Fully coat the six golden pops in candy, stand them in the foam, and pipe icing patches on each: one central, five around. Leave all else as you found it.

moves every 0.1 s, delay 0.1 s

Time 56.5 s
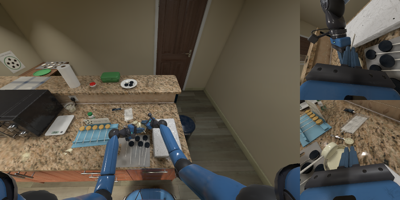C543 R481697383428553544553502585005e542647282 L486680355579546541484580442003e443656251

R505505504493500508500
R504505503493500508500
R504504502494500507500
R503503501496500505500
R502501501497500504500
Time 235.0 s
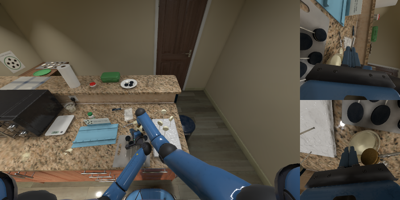C543 R486696374510598519406515468005e521634294 L460682356446536576500410543003e446656245

R500499500
hold
hold
hold
R500499499
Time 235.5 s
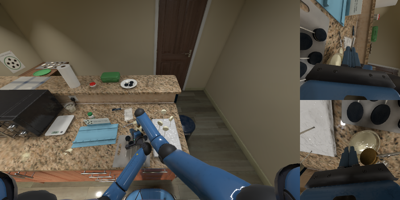C543 R486696374510598520406516469005e521634294 L460682355446536576500410543003e446656245

hold
R500499499
R500499499
hold
hold
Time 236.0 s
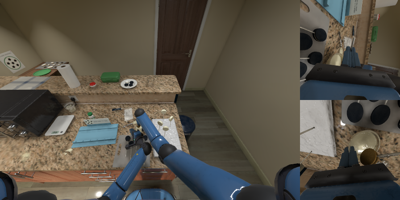C543 R486696374510598520406516469005e521634294 L460682355446536576500410543003e446656245

hold
hold
hold
hold
hold
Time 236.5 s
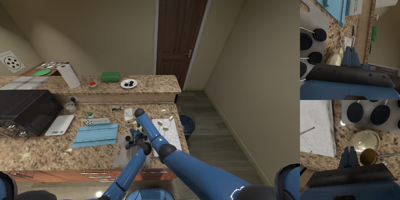C543 R486696374510598520406516469005e521634294 L460682355446536576500410543003e446656245

hold
hold
hold
hold
hold
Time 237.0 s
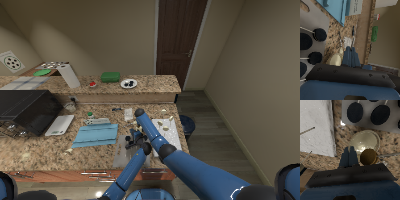C543 R486696374510598520406516469005e521634294 L460682356446536576500410543003e446656245

L500510500499500500500
L500520500498500501500
L501523500
L501522500499500500500
L500520500
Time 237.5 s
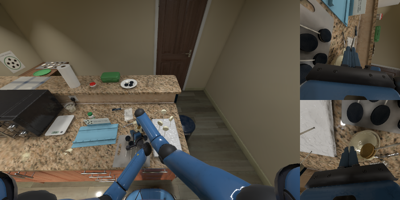C543 R486696374510598520406516469005e521634294 L460690356446537575501411545003e447656247

L500518500
L500511499
hold
L500500499
hold
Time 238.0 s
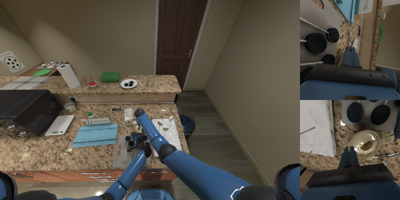C543 R486696374510598520406516469005e521634294 L460697356446538575501411546003e447656247

hold
L500497500501499499500
L501488499503498493500
L502480498504496484500
L501485497502493474500
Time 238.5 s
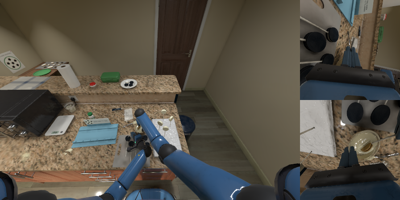C543 R486696374510598520406516469005e521634294 L460695356447539575496410544003e447656247

L501496497500490467500
L503506496497490464500
L505511495495490463500
L507511495495490464500
L509510496494489464500
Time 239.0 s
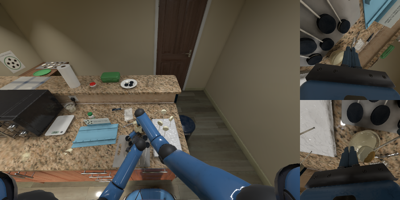C543 R486696374510598520406516469005e521634294 L462694354471571564434437540003e444656244

L511508495493489464500
L513505495493489464500
L514504495493489464500
L514502496492489464500
L514499496492489464500
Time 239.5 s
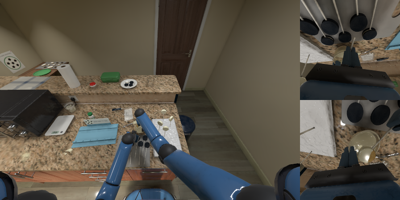C543 R486696374510598520406516469005e521634294 L468698351509585553404493528003e444656243

L514496497491489464500
L513494498490490464500
L513492499490490464500
L511490499490490464500
L509488499489490465500
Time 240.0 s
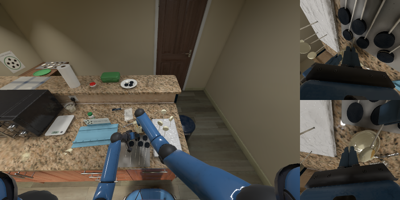C543 R486696374510598520406516468005e521634294 L475696350554572544419559503003e443656244

L507486500489491465500
L506487502489491464500
L503491502487490465500
L500497502486490467500
L499509503486492475500
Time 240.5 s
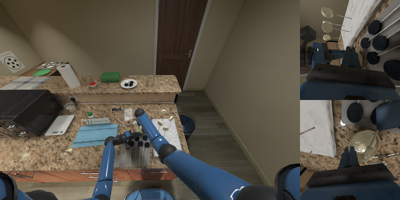C543 R486696374510598520406516468005e521634294 L478690351584531546481594471003e442656247

L498519502488494484500
L499515501493496492500
hold
hold
hold
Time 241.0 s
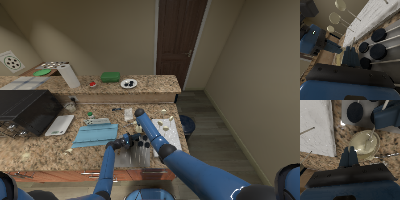C543 R486696374510598520406516469005e521634294 L478696352585519549504590457003e442656249

hold
hold
hold
L500498499
L500492499
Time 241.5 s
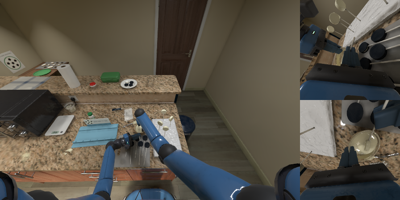C543 R486696374510598520406516469005e521634294 L478696352585520549504590457003e442656250

L500486500
L500482500500500500500
L500482499
L500482499
L500482499
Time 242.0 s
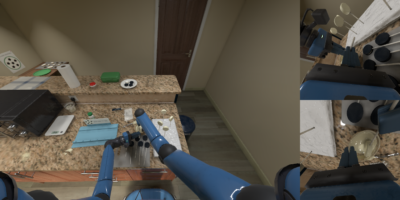C543 R486696374510598520406516469005e521634294 L477688352585520549504590457003e442656247

R501500501498500503500 L500482500
R503502502496500505500 L500483500
R505503503494500508500 L501489500
R505505504493500510500
R506506505492500511500
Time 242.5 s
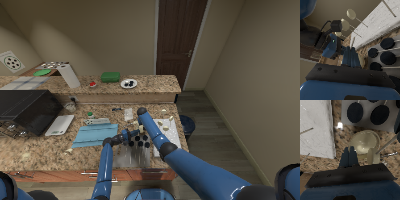C543 R487697375501599513406505468005e524633298 L478680352585520549504590457003e443656246

R506506504491500511500
R505506504492500510500
R504506503493500509500
R503504502494500508500
R503503501495500506500
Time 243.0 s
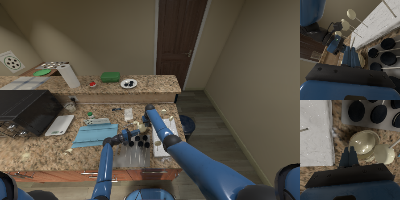C543 R490701377484599499406485468005e527628304 L478680352585520549504590457003e442656245

hold
R501500500500500501510
R500500500500500500500
hold
hold
